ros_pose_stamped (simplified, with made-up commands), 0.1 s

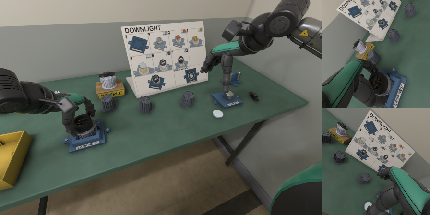R 454 -347 1043, 0 0 -100, 100 0 0, 96, tips 15 -12 123, 21 106 124, 4 106 125, -13 107 122, -28 104 102. L 510 81 921, 0 1 -100, -83 55 1, 71, tips 15 -4 124, 24 -89 125, 6 -89 125, -10 -40 66, -21 -39 60. Base. Camera 143 -31 1285, 67 -29 -69, -36 -93 5
right_pose: {position: {x: 0.4540, y: -0.3466, z: 1.0433}, orientation: {x: -0.707, y: -0.707, z: 0.000, w: 0.000}}
right_gripper: {position: 0.0960}
right_thumb: {thumb_x: 0.0149, thumb_y: -0.0120, thumb_z: 0.1231}
right_index: {index_x: 0.0211, index_y: 0.1056, index_z: 0.1242}
right_middle: {middle_x: 0.0039, middle_y: 0.1063, middle_z: 0.1253}
right_ring: {ring_x: -0.0126, ring_y: 0.1067, ring_z: 0.1216}
right_little: {little_x: -0.0282, little_y: 0.1043, little_z: 0.1022}
left_pose: {position: {x: 0.5102, y: 0.0808, z: 0.9212}, orientation: {x: -0.474, y: 0.881, z: 0.006, w: 0.001}}
left_gripper: {position: 0.0705}
left_thumb: {thumb_x: 0.0152, thumb_y: -0.0038, thumb_z: 0.1244}
left_index: {index_x: 0.0238, index_y: -0.0892, index_z: 0.1254}
left_middle: {middle_x: 0.0063, middle_y: -0.0894, middle_z: 0.1254}
left_ring: {ring_x: -0.0095, ring_y: -0.0402, ring_z: 0.0660}
left_little: {little_x: -0.0209, little_y: -0.0388, little_z: 0.0597}
base: {forward: 0.0000, left: 0.0000, turn_left: 0.000}

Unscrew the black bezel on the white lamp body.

right_pose: {position: {x: 0.4542, y: -0.3469, z: 1.0435}, orientation: {x: -0.707, y: -0.707, z: 0.000, w: 0.000}}
left_pose: {position: {x: 0.5116, y: 0.0812, z: 0.9219}, orientation: {x: -0.318, y: 0.948, z: 0.003, w: -0.002}}
left_thumb: {thumb_x: 0.0149, thumb_y: -0.0032, thumb_z: 0.1244}
left_index: {index_x: 0.0237, index_y: -0.0893, index_z: 0.1254}
left_middle: {middle_x: 0.0063, middle_y: -0.0892, middle_z: 0.1254}
left_ring: {ring_x: -0.0096, ring_y: -0.0404, ring_z: 0.0661}
left_little: {little_x: -0.0206, little_y: -0.0388, little_z: 0.0597}
